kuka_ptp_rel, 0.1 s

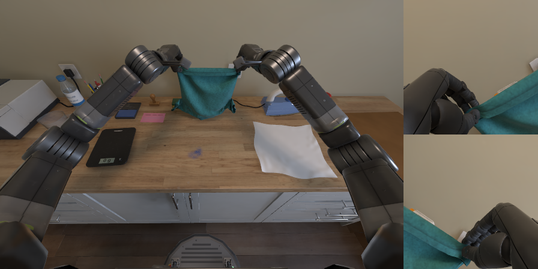R joints 65 33 -46 95 27 -58 43, 658 -141 1218, 57 20 -80, 80 8 59, 0, tips 13 40 125, 20 53 126, 3 52 126, -13 47 122, -28 49 109. L joints 69 27 -51 94 23 -61 50, 657 84 1217, 56 -20 -80, -80 9 -59, 0, tips 17 -43 122, 21 -57 125, 4 -56 124, -12 -53 122, -28 -54 109. Torso joints 390. Base. Head 0 48. Camera 74 0 1480, 67 0 -74, 0 -100 0

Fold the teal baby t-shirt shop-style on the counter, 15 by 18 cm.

R: PTP_REL {A1 -1.08, A2 0.57, A3 -0.10, A4 1.63, A5 -0.28, A6 -0.99, A7 0.67}
L: PTP_REL {A1 -1.07, A2 0.62, A3 -0.09, A4 1.81, A5 -0.13, A6 -1.09, A7 0.57}
